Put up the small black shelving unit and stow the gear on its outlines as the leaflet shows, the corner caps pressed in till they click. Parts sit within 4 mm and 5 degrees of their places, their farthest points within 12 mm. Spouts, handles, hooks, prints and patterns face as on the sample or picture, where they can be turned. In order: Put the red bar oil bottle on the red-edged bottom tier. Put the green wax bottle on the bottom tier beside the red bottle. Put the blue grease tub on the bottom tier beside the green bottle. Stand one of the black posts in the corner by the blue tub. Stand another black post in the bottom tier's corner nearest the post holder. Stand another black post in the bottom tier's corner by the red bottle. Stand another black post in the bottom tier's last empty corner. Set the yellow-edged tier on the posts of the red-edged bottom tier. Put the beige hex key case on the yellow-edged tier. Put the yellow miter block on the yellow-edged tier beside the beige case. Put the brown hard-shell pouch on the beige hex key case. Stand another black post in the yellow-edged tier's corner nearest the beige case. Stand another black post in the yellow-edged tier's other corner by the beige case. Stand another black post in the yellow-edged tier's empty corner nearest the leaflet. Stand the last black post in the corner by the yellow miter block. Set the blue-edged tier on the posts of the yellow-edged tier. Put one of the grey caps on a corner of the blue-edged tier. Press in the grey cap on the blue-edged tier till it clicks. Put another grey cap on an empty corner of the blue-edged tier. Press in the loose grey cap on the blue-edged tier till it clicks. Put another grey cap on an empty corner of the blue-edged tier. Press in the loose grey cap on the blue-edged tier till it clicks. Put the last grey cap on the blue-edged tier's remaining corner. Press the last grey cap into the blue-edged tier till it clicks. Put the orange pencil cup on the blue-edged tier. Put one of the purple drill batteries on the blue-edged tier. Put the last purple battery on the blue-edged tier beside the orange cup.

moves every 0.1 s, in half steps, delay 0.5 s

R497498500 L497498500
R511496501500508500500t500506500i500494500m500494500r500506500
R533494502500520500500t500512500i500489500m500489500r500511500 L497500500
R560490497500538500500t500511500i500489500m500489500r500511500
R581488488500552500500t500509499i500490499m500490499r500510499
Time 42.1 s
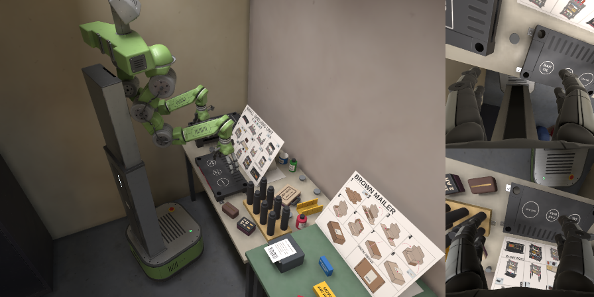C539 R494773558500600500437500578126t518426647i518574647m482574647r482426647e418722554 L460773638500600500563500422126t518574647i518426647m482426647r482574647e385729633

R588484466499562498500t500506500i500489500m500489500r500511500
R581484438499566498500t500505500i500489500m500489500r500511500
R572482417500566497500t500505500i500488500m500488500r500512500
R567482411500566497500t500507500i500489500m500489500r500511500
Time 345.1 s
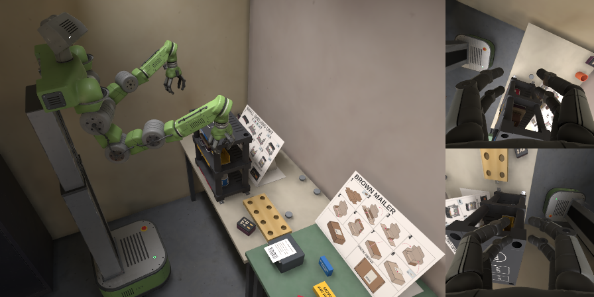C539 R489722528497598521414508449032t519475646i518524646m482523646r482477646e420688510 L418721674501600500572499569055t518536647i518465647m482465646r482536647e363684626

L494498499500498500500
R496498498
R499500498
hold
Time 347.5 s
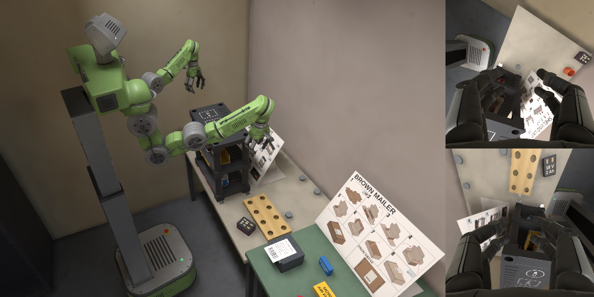C539 R531724531495598520418507443037t519473647i518527646m482527646r482473647e463691508 L449721674501600500565500576055t518536647i518465647m482465646r482536647e399684621

B551460516
B547463515
B543465513
B538469511
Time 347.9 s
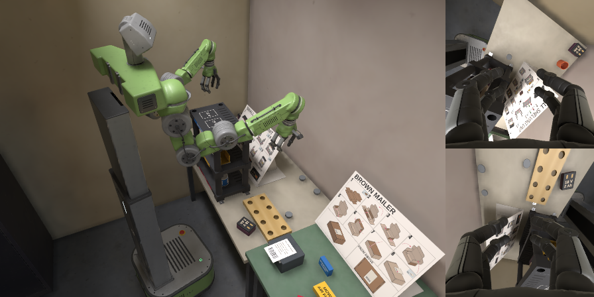C539 R561725536494598519421507439037t519473647i518527646m482527646r482473647e494691509 L473721674500600500561500579055t518536647i518465647m482465646r482536647e424684619

B532474510
B526479509
B520483507
B514489504
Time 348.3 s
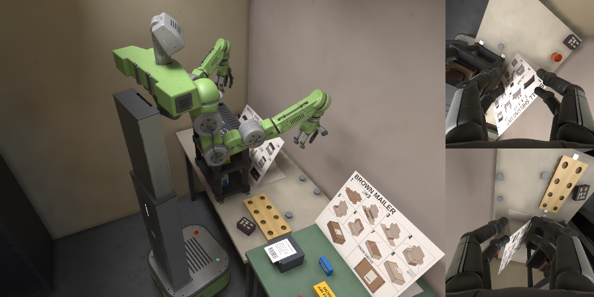C539 R591725541493598519424507435037t519473647i518527646m482527646r482473647e522690511 L495721675500600500557500582055t518536647i518465647m482465646r482536647e447684618

B507495502
hold
hold
hold
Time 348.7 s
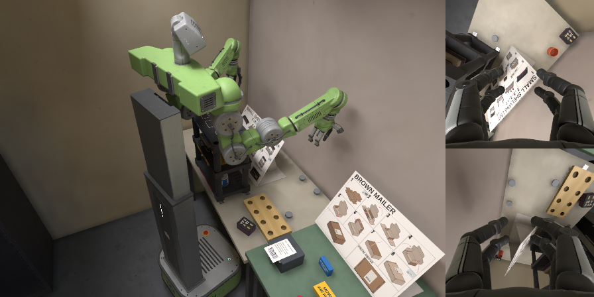C539 R607725545492598519426507433037t519473647i518527646m482527646r482473647e540690513 L508721676500600500555500584055t518536647i518465647m482465646r482536647e462684618

hold
hold
R496508514500502500500
R486518533499506498500
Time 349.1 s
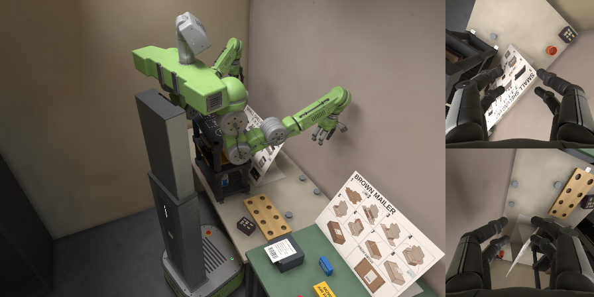C539 R610725546492598519427507433037t519473647i518527646m482527646r482473647e545690514 L510721677500600500554500584055t518536647i518465647m482465646r482536647e466684618

R475542552497510497500e481530521 L496498498
R470564564497514497500
R468576571497518497500
R467580574496522495500
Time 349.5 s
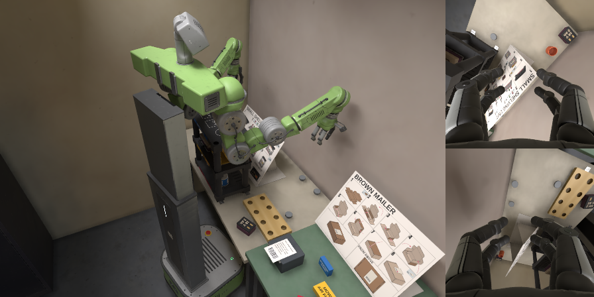C539 R609725547492598519426507433037t519473647i518527646m482527646r482473647e545691514 L509721677501600500554500584055t518536647i518465647m482465646r482536647e466684618

R469584572496528495500
R471584568497536497500
R472578557497546500500
R476570546498556501500
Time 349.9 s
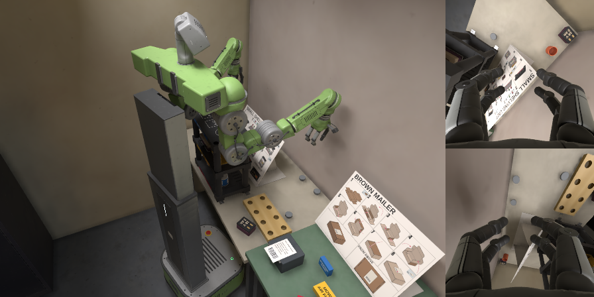C539 R606733556495598518422507437037t519473647i518527646m482527646r482473647e541696518 L510721677500600500554500584055t518536647i518465647m482465646r482536647e466684618

R486564533498562501500
R494564521500562503500
R503566513501562504500
R509568508501564504500
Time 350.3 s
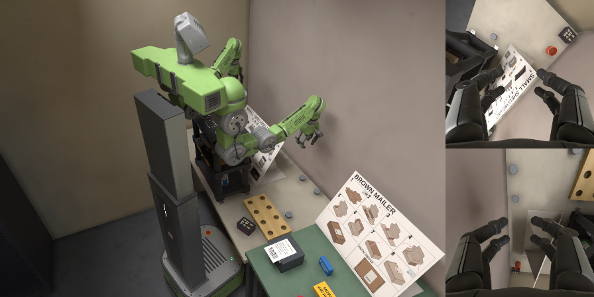C539 R600752573501599515410507457037t519473647i518527646m482527646r482473647e536708523 L509721677500600500554500584055t518536647i518465647m482465646r482536647e466684618

R512570505501564504500
R514574504503564503500
R517574502503564503500
R518574500503564503500
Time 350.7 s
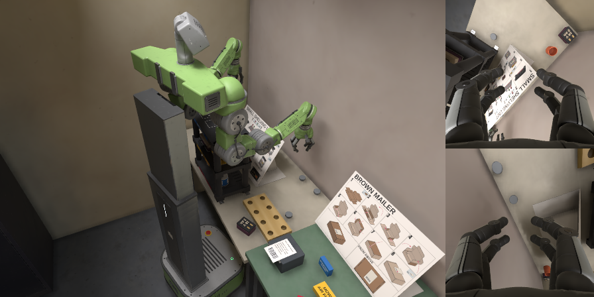C539 R598766579504599512400504499037t519473647i518527646m482527646r482473647e533713526 L509721677501600500554500584055t518536647i518465647m482465646r482536647e466684618

R520576499503564503500
R520578499504562502500
R520580499504562502500
R518580500503558500500
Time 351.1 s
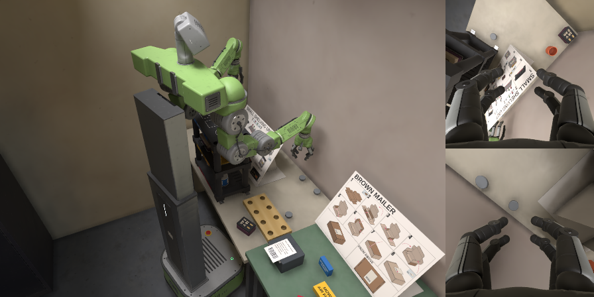C539 R601781581506599510410501543037t519473647i518527646m482527646r482473647e535716528 L509721677501600500554500584055t518536647i518465647m482465646r482536647e466684618

R513570500503540500500
R504554499502520499500
R502536499
R499520498502502499500
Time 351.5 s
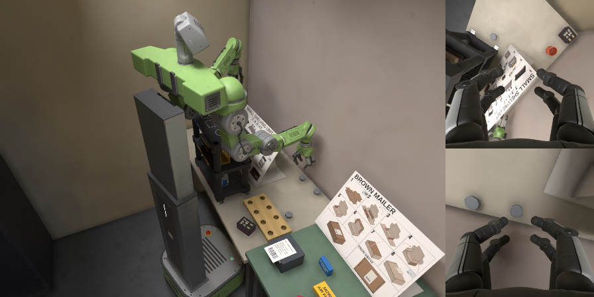C539 R605798581507599509438498578037t519473647i518527646m482527646r482473647e539718530 L509721677501600500554500584055t518536647i518465647m482465646r482536647e466684618

R499508498
hold
hold
hold
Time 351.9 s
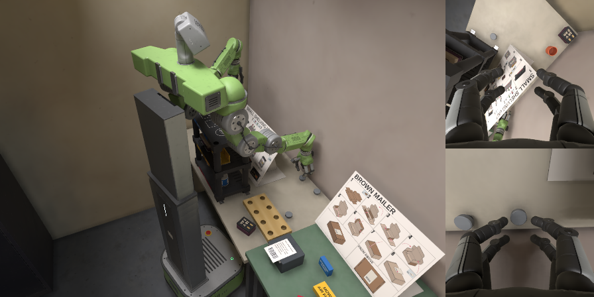C539 R608810581509599507459497591037t519473647i518527646m482527646r482473647e544719534 L509721677501600500554500584055t518536647i518465647m482465646r482536647e466684618

hold
hold
R500496500
hold
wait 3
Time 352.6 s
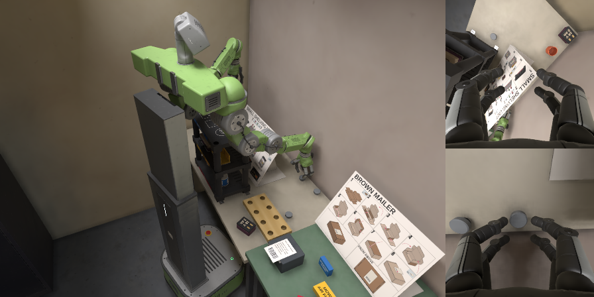C539 R608814581509599508460497591037t519473647i518527646m482527646r482473647e545719535 L509721677501600500554500584055t518536647i518465647m482465646r482536647e466684618

R496516495
R494532492t500503500i500498500m500497500r500503500
R494540492t500505500i500496500m500495500r500505500
R496534495t500505500i500496500r500505500
R497520497t500505500i500496500m500495500r500505500
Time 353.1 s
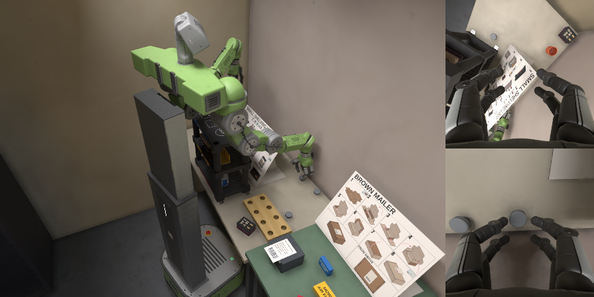C539 R608813582509599508460497591037t519473647i518527646m482527646r482473647e545719535 L509721677501600500554500584055t518536647i518465647m482465646r482536647e466684618

R497506497t500505500i500496500m500495500r500505500
Rt500505500i500496500m500495500r500505500
Rt500505500i500496500m500495500r500505500
Rt500499500i500496500m500501500r500505500
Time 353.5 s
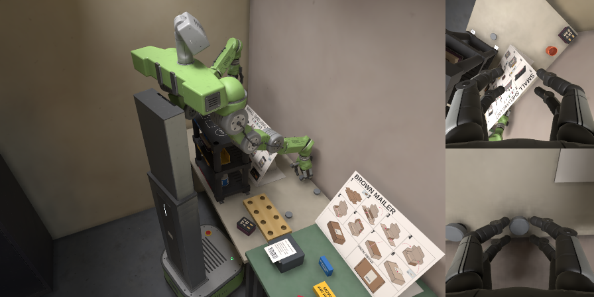C539 R607820581509599508459497591031t519477647i518524646m482524646r482476647e547719536 L509721677501600500554500584055t518536647i518465647m482465646r482536647e466684618

Rt500499500i500501500m500501500r500505500
Rt500504498i500496498m500494498r500504498
R497494497t500509497i500491497m500488496r500509496
R497482497t500509497i500488496m500486495r500511495
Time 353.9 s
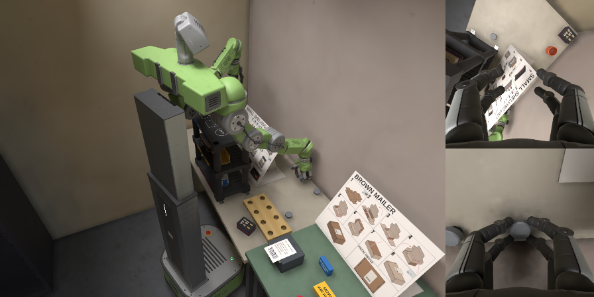C539 R607822581509599508460497591022t519482647i518520646m482519647r482482647e548719537 L509721677501600500554500584055t518536647i518465647m482465646r482536647e466684618

R497470497t500506498i500491497m500490497r500509496
R499462498r500509497
R497464497i500491497
R499474498t499506498
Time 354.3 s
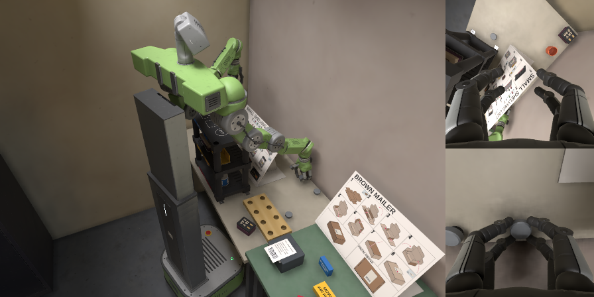C539 R607822581509599508460497591020t519483646i518519646m482519647r482484647e548719537 L509721677501600500554500584055t518536647i518465647m482465646r482536647e466684618

Rm500490497
Rt499507498i500490497
Rt500507498r500510497
R499496498m500489496r500511496 L496500498
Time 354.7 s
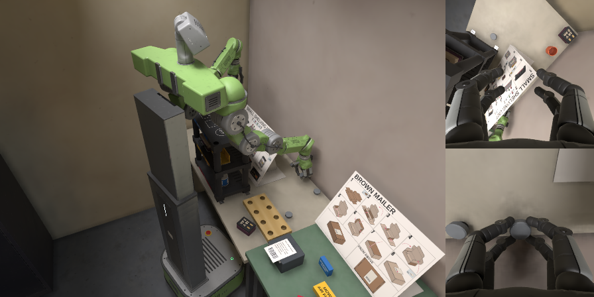C539 R607816581509599508459497591018t519484646i518518646m482517646r482485646e546719535 L509721677501600500554500584055t518536647i518465647m482465646r482536647e466684618

R499476498 L480502501500496500500
R499450498t499508497i500489496 L458506506500490500500
R498420501497502500500 L432510512500484500500
R492398506i500488496m500488496r500512495 L412516516500478500500
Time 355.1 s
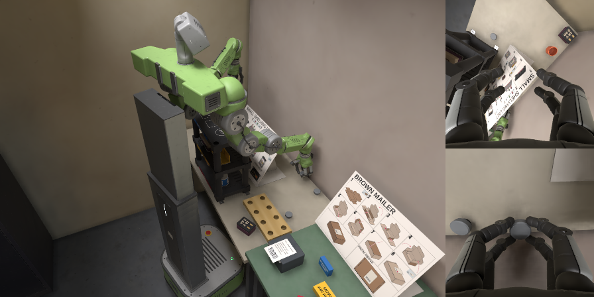C539 R607814581509599508460496591018t519484646i518518646m482517646r482485646e545719534 L509721677501600500554500584055t518536647i518465647m482465646r482536647e466684618

R487386513497504500500t500509497m500487496 L402518519500476500500e460532499
R481386518498508501500e485474504 L399520519500476500500e460532499
R475388523498510501500e495484507 L399522519500474500500e460522499
R470390527498510501500e495492509 L399522519500474503500e462516501
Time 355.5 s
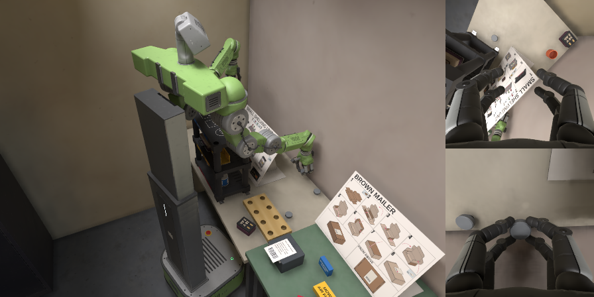C539 R608808581509599508460497591017t519485646i518518646m482517646r482485646e543719533 L504722678500600500551500586055t518536647i518465647m482465646r482536647e464685618

R466390531498512501500 L399520519500476503500
R463392531498514501500 L400518520501476502500
R460394533500514503500 L399518519501474502500
R457396536500514503500 L399520519500474500500
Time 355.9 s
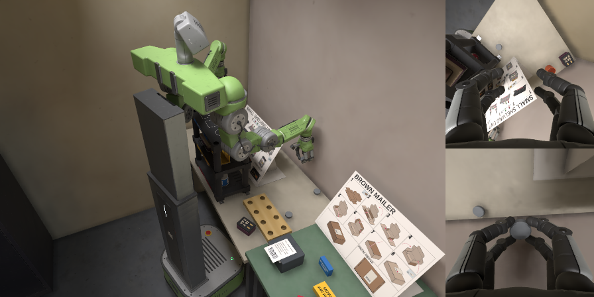C539 R605785584510599506464498593017t519485646i518518646m482517646r482485646e539714532 L484726683501600500535499594055t518536647i518465647m482465646r482536647e455690617

R455398537500516503500 L402520519500476500500
R454398538498516501500 L407518517500478503500
R449400539498516501500 L425514513500482503500
R449400539500518503500 L447508508501486502500
